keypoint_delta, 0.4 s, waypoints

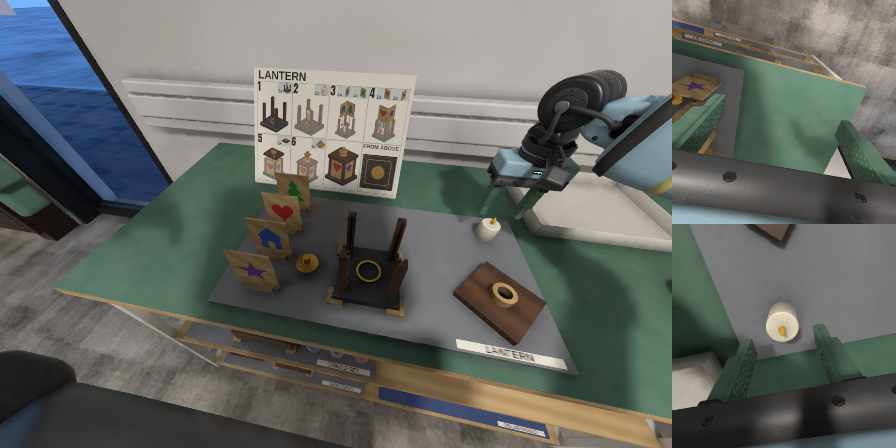R 342 318 342, 0 100 0, -98 0 19, 58. L -339 131 165, 0 100 0, -99 0 17, 110. Base. Head 10 46. Camera 410, 0 73 69, 100 0 0

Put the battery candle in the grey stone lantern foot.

R501542501500500498500500500 L500500500 B500500500
